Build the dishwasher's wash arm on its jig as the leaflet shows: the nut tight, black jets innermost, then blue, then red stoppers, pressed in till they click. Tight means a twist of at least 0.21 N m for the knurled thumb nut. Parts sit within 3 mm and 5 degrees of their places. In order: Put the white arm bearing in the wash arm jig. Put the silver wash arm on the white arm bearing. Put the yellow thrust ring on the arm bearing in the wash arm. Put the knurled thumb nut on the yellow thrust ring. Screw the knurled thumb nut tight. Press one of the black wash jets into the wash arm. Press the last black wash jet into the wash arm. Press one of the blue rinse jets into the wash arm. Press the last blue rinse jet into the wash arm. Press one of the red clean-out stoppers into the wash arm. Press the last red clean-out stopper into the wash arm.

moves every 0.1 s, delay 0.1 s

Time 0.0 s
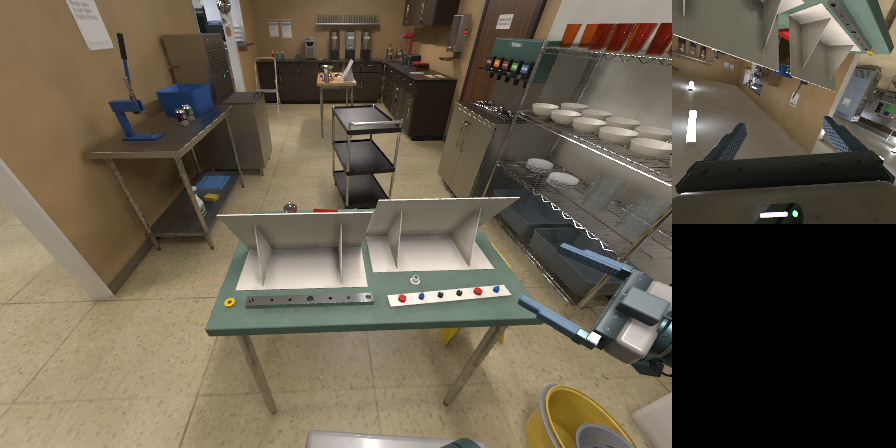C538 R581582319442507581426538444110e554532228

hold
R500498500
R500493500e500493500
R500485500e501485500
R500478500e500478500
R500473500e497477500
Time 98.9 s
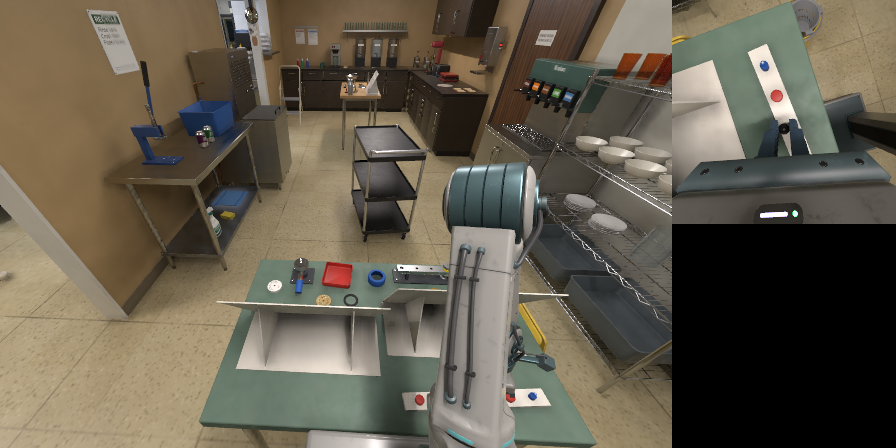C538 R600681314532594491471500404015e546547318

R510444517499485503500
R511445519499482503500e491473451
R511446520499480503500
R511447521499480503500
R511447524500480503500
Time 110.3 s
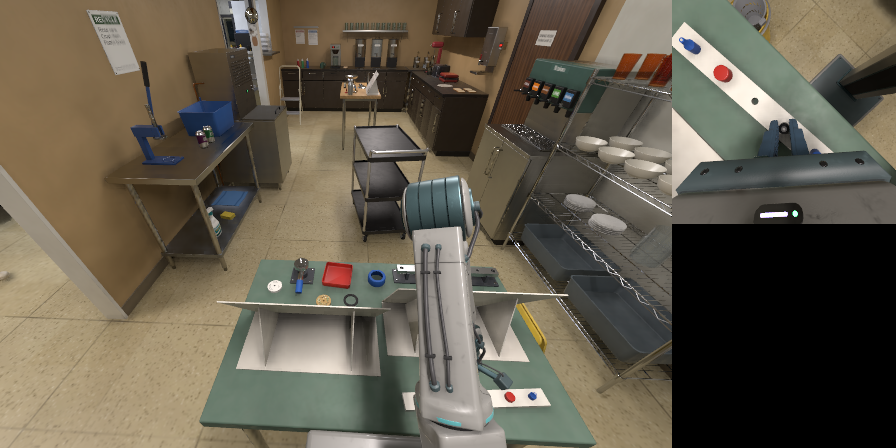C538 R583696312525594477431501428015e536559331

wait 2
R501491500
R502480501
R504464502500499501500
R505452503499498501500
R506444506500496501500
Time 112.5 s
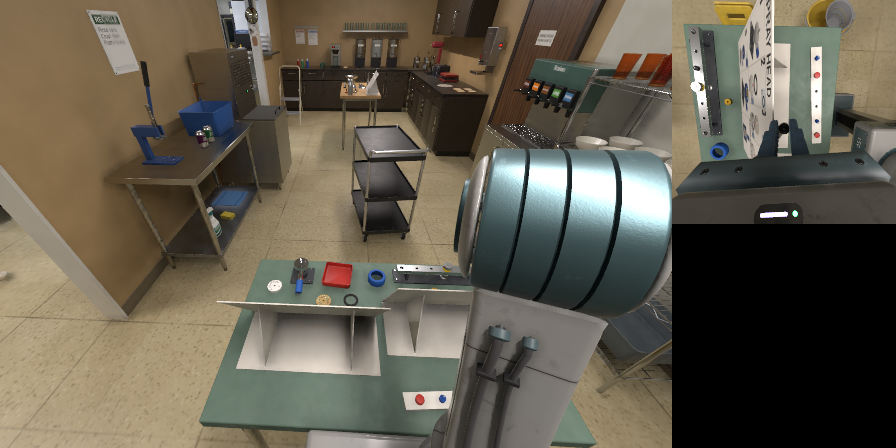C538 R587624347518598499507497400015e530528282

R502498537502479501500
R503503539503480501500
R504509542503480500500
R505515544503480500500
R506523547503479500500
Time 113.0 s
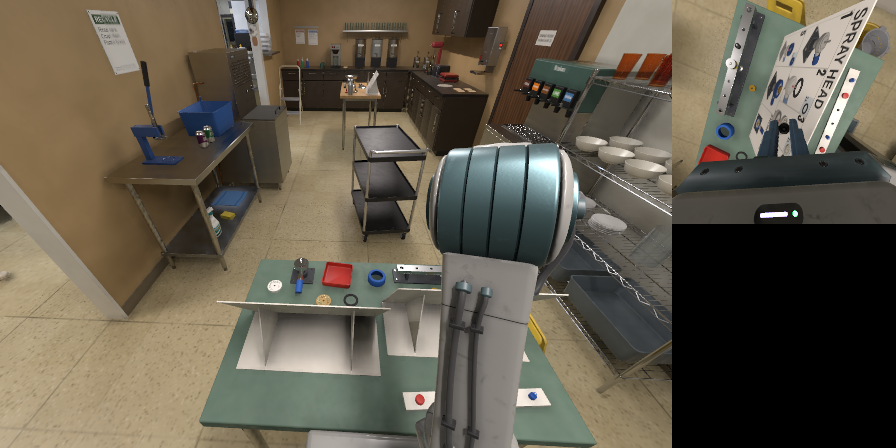C538 R589625367516598508542501409015e530533295

R507529548503479500500
R507535548504480499500
R506538547504481498500
R505540544504480498500
R503540543504480498500
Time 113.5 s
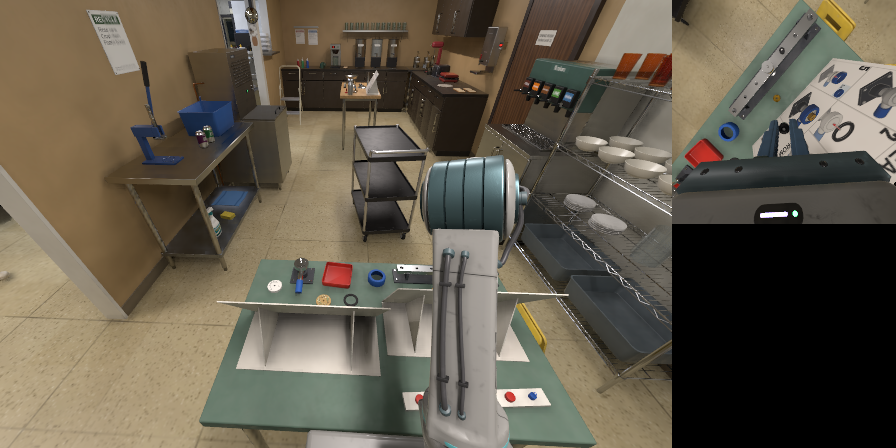C538 R593641390512598517571504429015e536544315

R502539540505480497500
R500538538505480497500
R498538535505480496500
R498539534504480496500
R497541531504481496500
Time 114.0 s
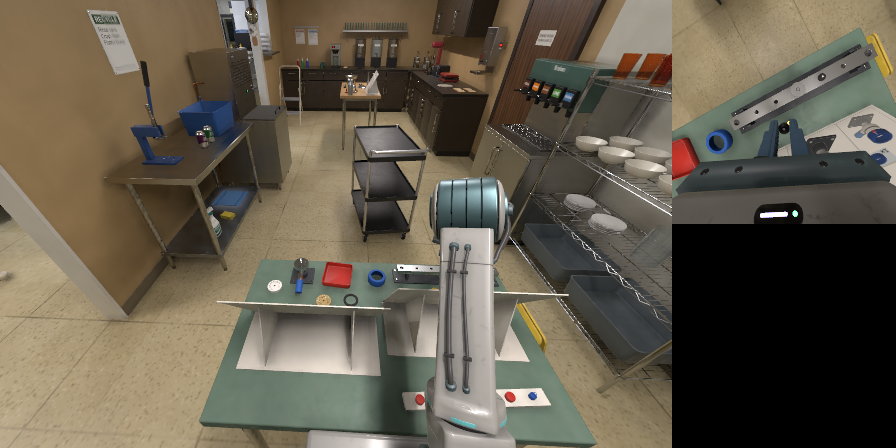C538 R593661410509596527591503459015e546558329

R497541527504483496500
R497535518504489497500e510523515
R498525509503494498500e505516510
R499515503
R500509500
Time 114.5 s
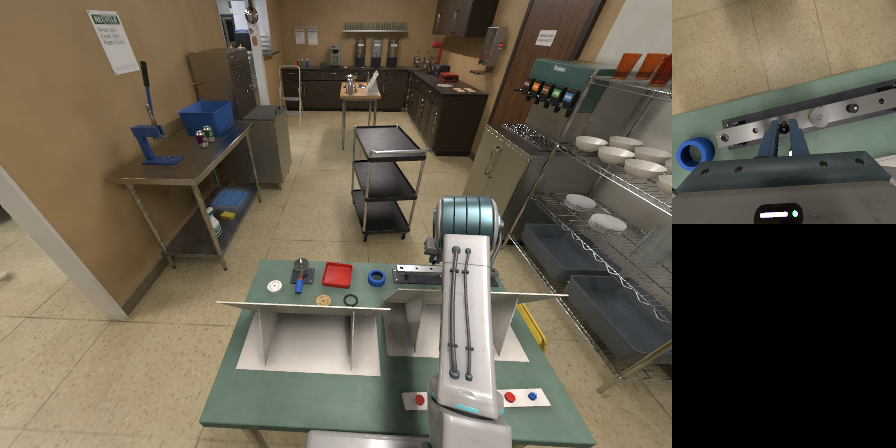C538 R593678419507594534598500479015e553571338

R500505500
hold
R500501500
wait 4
R499506500
R499511500
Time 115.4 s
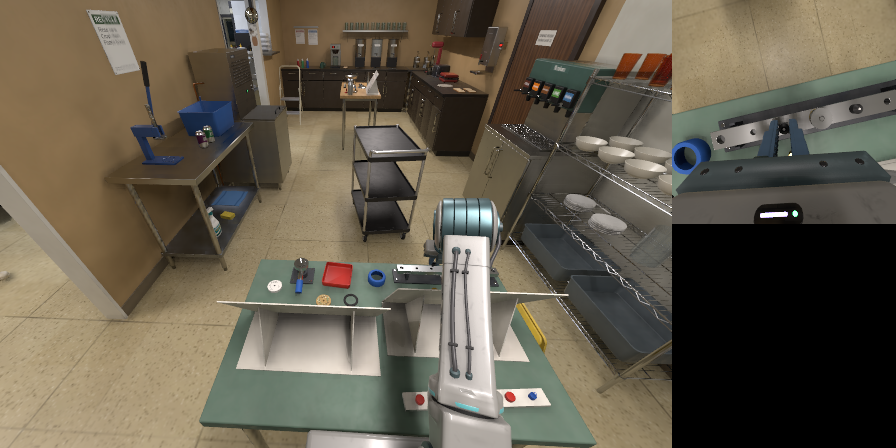C538 R593680420508594534598500479015e553572338

R499514500
R500513500
R500511499
R500509500
R500506499
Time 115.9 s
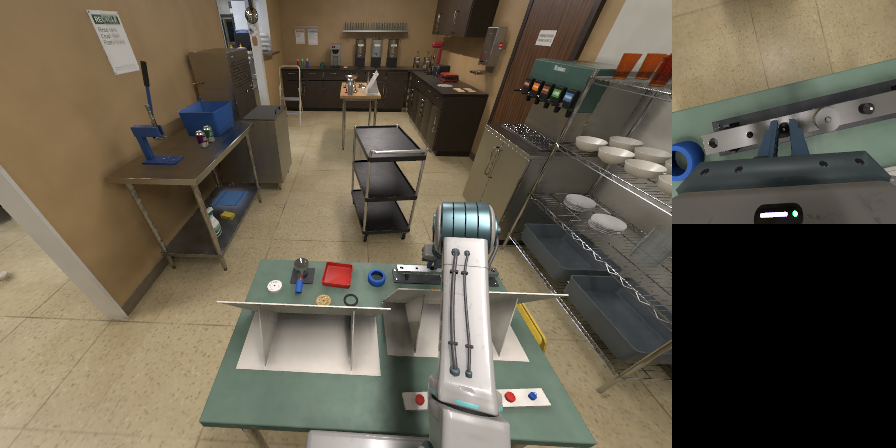C538 R592686420508594534598500479015e554575340

hold
hold
R500504499
R500502499
R499501499
R499499500
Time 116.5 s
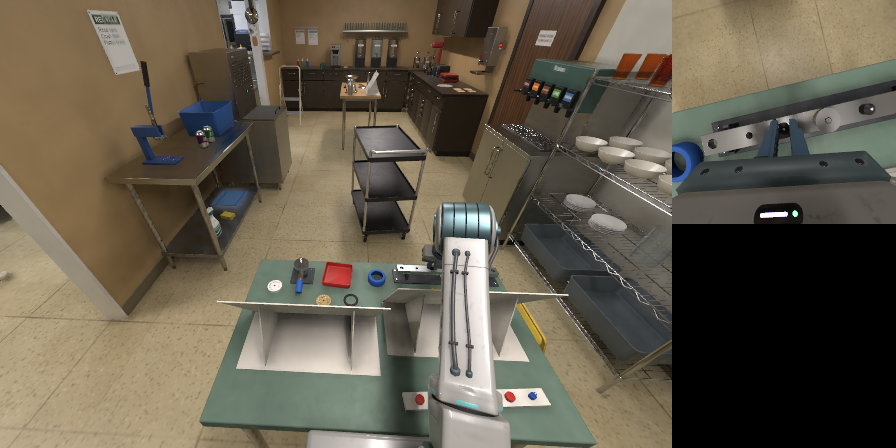C538 R592686420508594534598500479015e555575340

hold
hold
hold
R500500500500500500515
R500500499500500500512
hold
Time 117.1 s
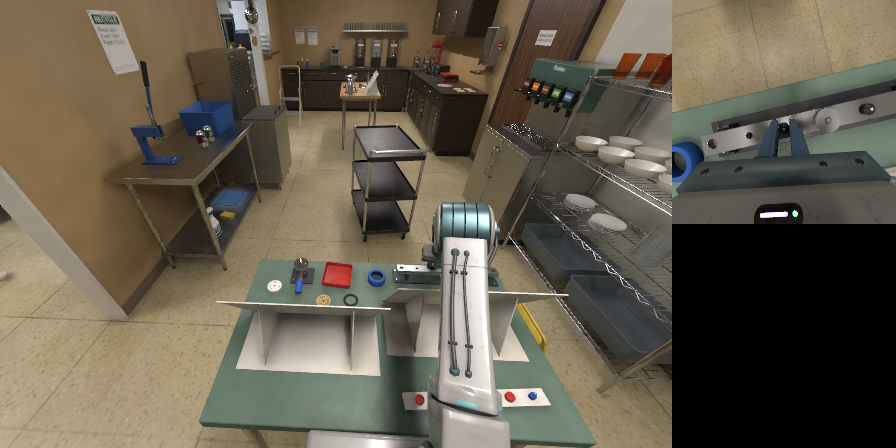C538 R592686420508594534598500479023e554576340

hold
R500498500
R500492500
R501482498499501501500
R503468491499505502500
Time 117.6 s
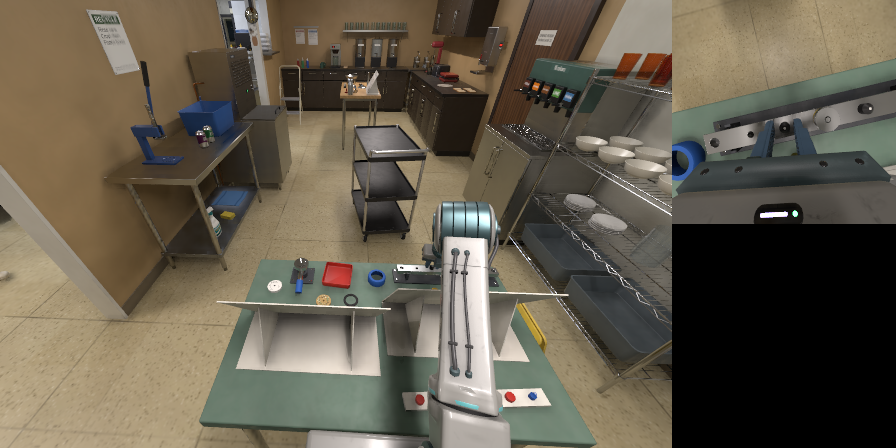C538 R592684420508594534598500479027e554575340

R505456484498509503500
R506450478497513504500
R507450474496516505500
R507452471496519505500
R507454469496519505500
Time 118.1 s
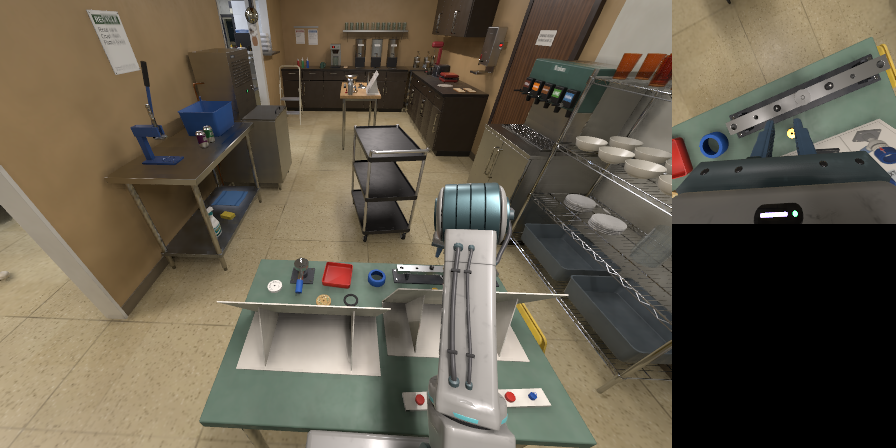C538 R595662410508595529591505459027e549561332

R507458467496519505500
R508461466495519504500
R508464465495520504500
R507466464496520503500
R507469462496520503500
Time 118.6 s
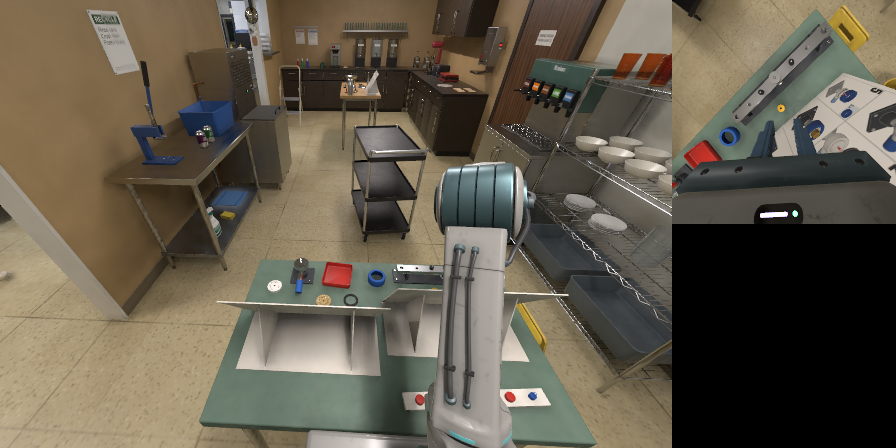C538 R598641393509598520572508431027e543548320

R507471460496519503500e489483478
R507475458496519503500
R506479456496520502500
R506484454496520501500
R505487452496520501500
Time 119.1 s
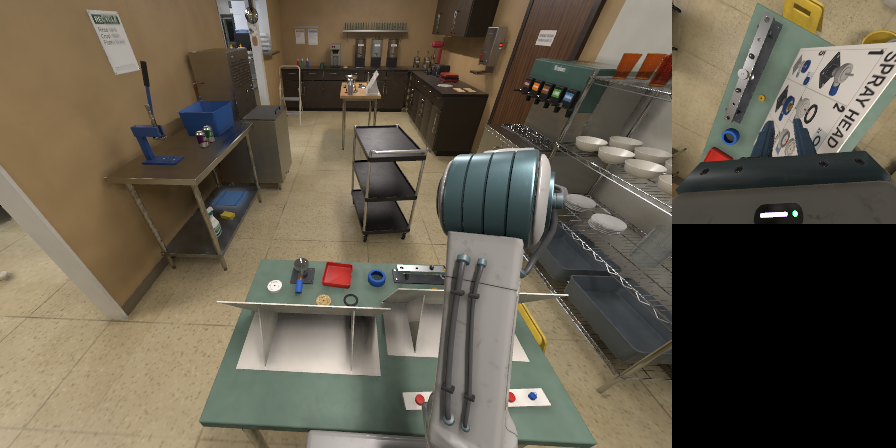C538 R601628372510599511544506410027e538539308

R504492451496520501500
R504495451496520501500
R502500452496519500500
R501504454496519500500
R499507456497520500500
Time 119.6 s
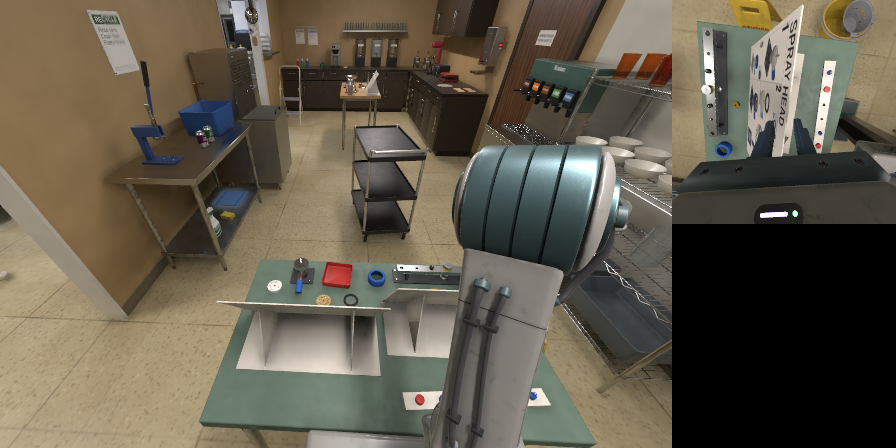C538 R602626348511599502511501401027e536532294

R497509459497520499500
R495512462496520499500e495495485
R493514466496519498500e495497490
R492515470496519498500
R491516473497520498500
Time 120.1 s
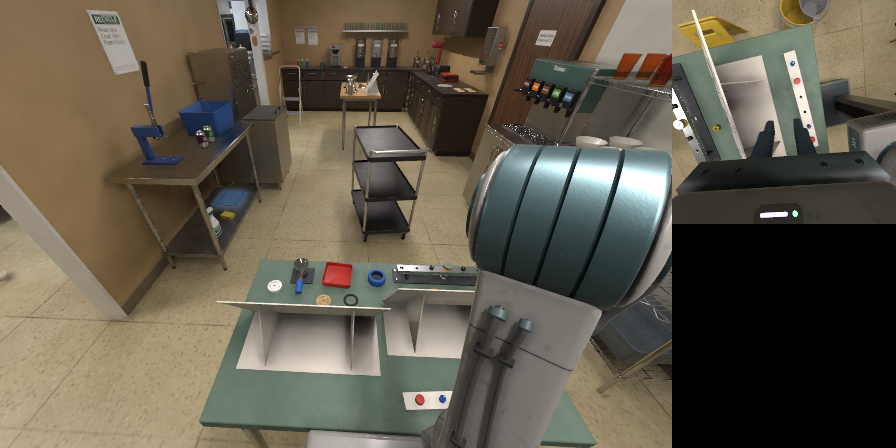C538 R599632328512599493477496403027e534529284

R489517476497520498500
R487518479497519497500
R486519482497519497500
R485521484497520496500
R484523486497520496500
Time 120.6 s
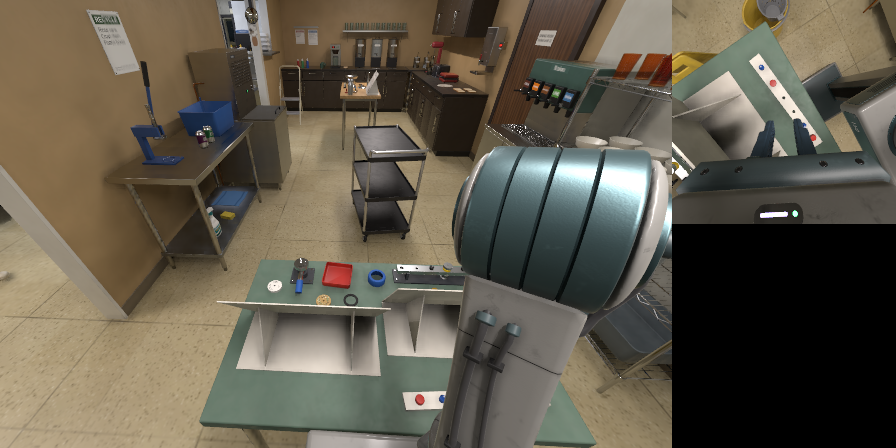C538 R593641317512598484445493417027e531529284

R483524488497519496500
R481527489497519496500
R479531491498519495500
R476537493498519495500
R474543494498518495500
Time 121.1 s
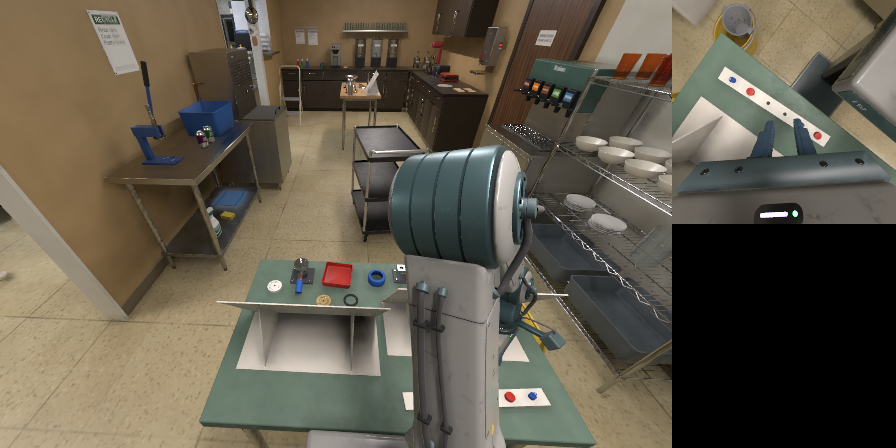C538 R583655312513596475420495440027e522534296

R474548496498516495500
R475550498498513496500
R477548500499509497500
R480544500500505499500
R486533501500502500500
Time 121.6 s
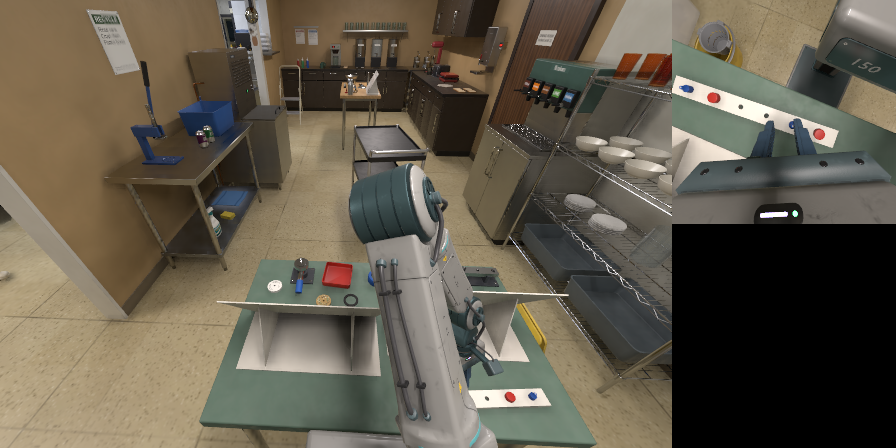C538 R571679311514594468408500460027e515549318

R491522501
R496512501
R498507500501500500500
R500504500
hold
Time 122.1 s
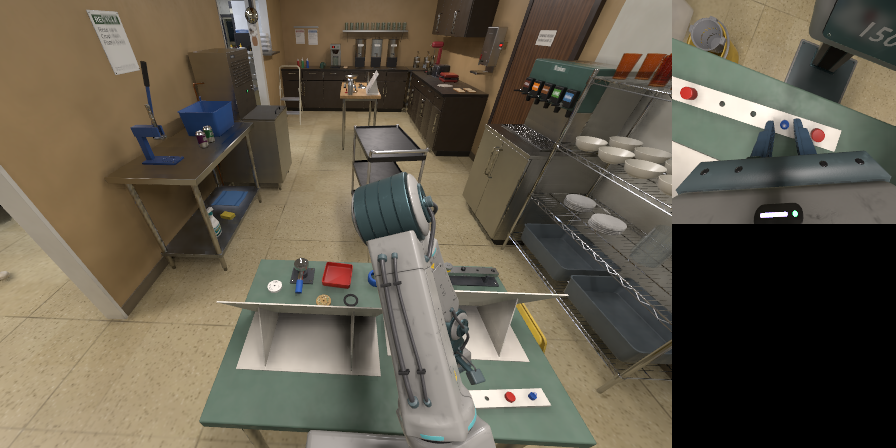C538 R567688312514594468408500461027e516556326

R500501500
hold
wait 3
R501505500
R502511500
R502515500
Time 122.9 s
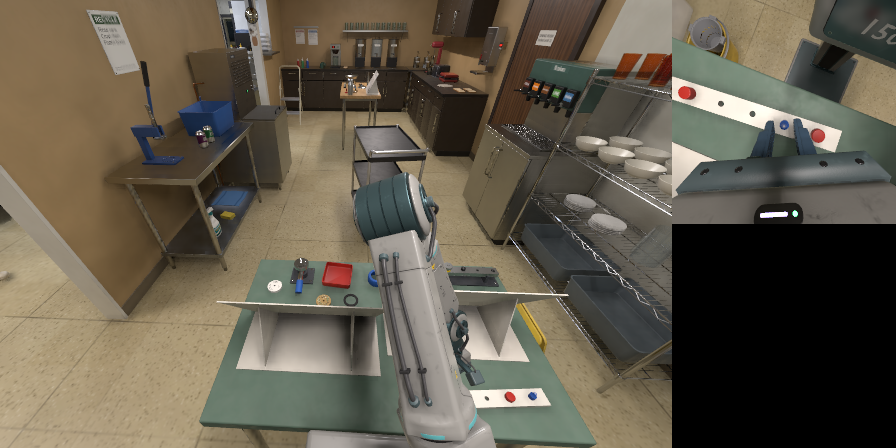C538 R567689312513594469408500461027e517556327

R501515500
R499513500
R500509500
R500505500
hold
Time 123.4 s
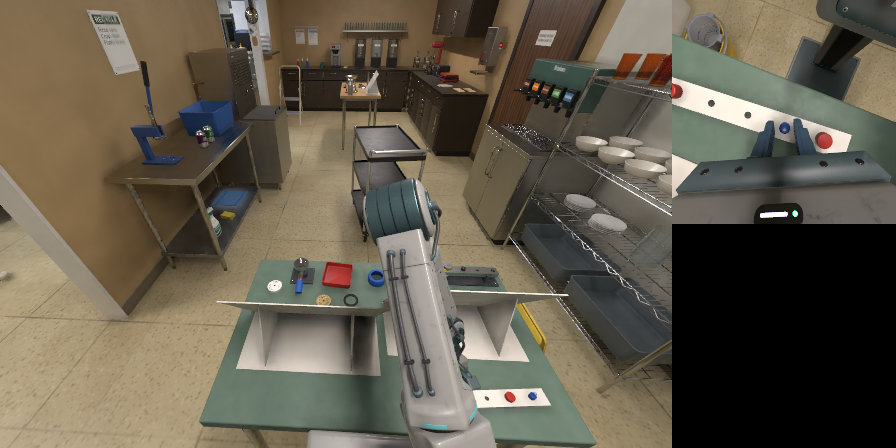C538 R568695312514594469408500461027e521561332

hold
R500499500500500500473
hold
hold
hold
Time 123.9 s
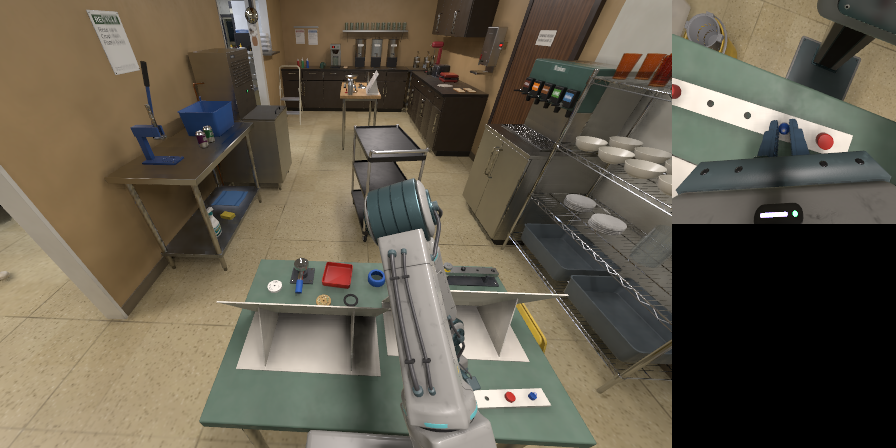C538 R568696312513594469408500461015e522561332

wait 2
R501492500
R502482500
R507467501500497501500
R512455501501494502500
R516448503501489504500
R518447504501485505500
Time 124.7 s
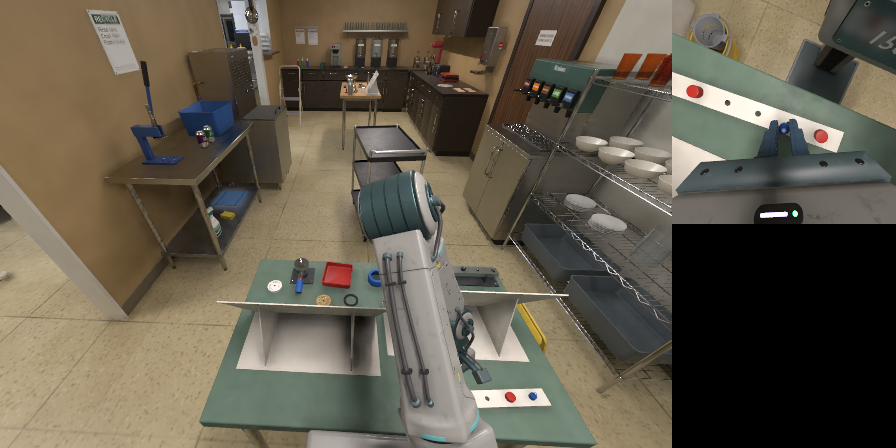C538 R570684312513594470409499458015e518552323

R518449506502482505500
R518453507502481505500
R517457509502481505500
R516460511502481505500
R514463512502480504500
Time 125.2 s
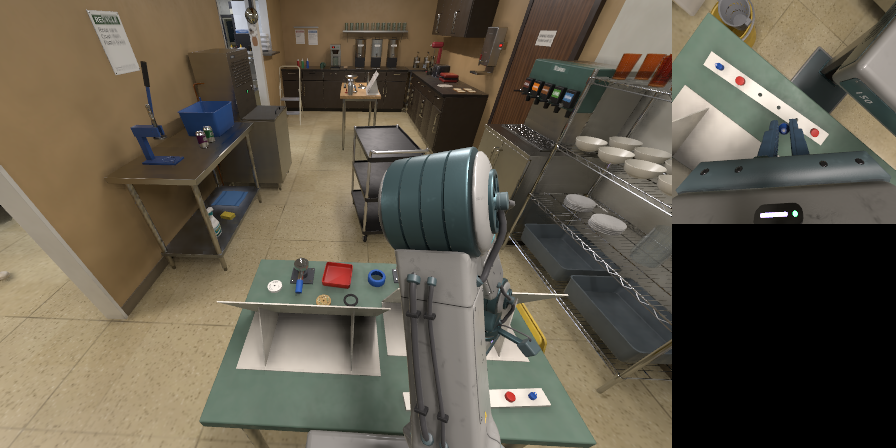C538 R579659315512597478426494433015e522536300

R513465512502480504500
R513467514502480504500
R512469516503480503500
R511470517503480503500
R510471519503480503500
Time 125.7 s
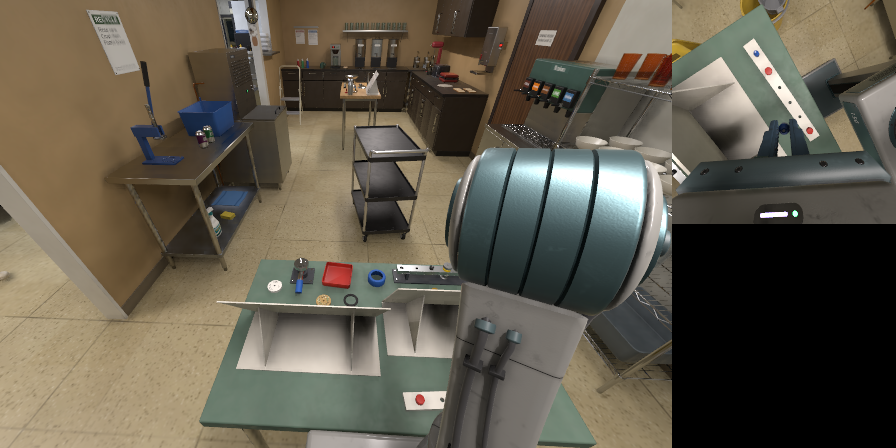C538 R585642321511598486453493412015e530528281

R509472522503480503500
R507474526503480502500
R504476529503481501500
R503478533503481501500
R501481539503480501500
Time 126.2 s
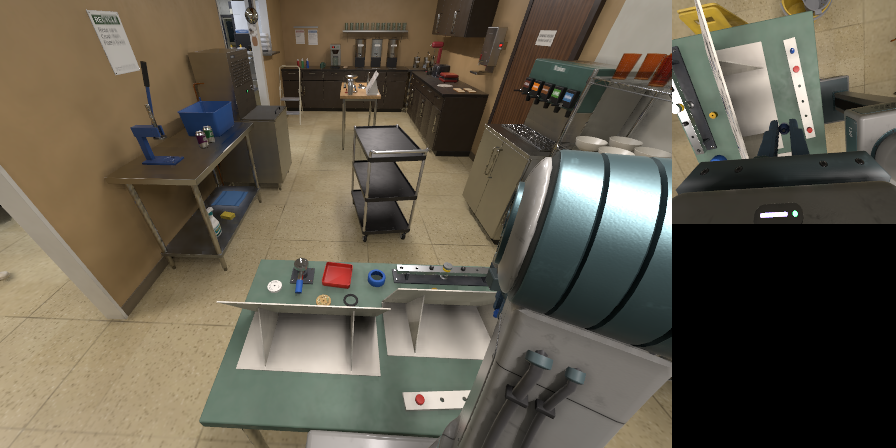C538 R590628333511599495486496401015e534527276

R499484544503480501500
R496489550503480501500
R493493554503480500500
R491499557504480500500
R490505558504481500500
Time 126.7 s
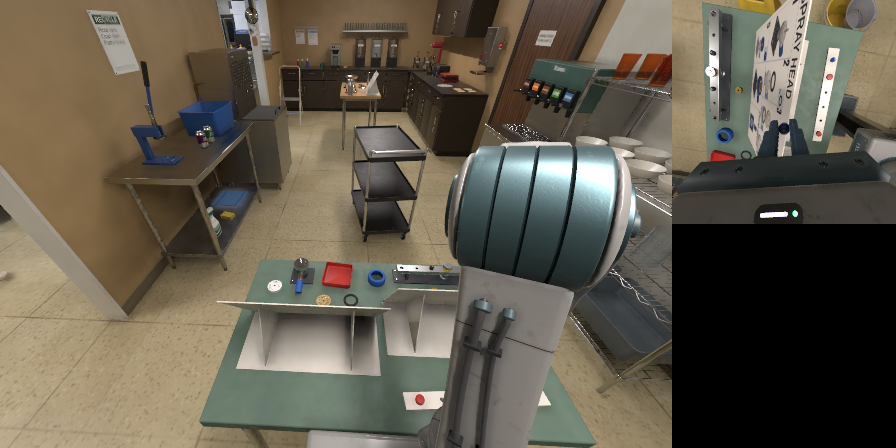C538 R589621355510599503521501402015e531531290

R490511556504481499500
R490514554504480499500
R490517549505480498500
R491520545505480498500
R492522540504481498500
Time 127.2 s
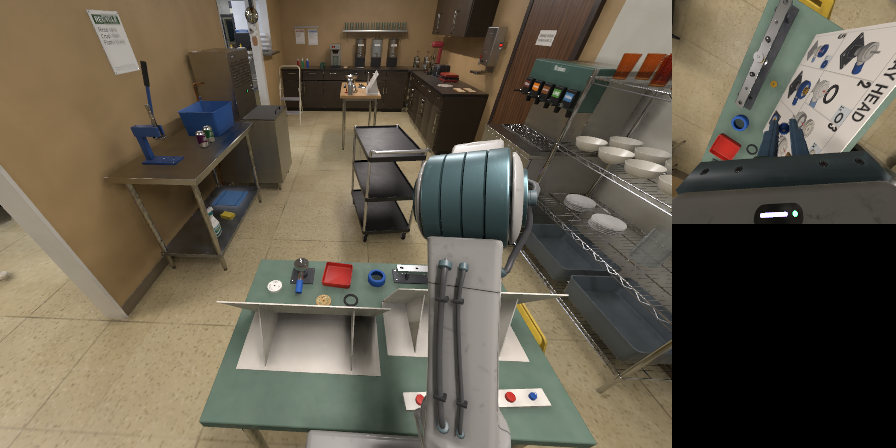C538 R585626383509599512553506415015e531539308

R493524537504481498500e503517524
R495525534505481497500
R495527531505481496500
R496528529504481496500
R496531528504481496500
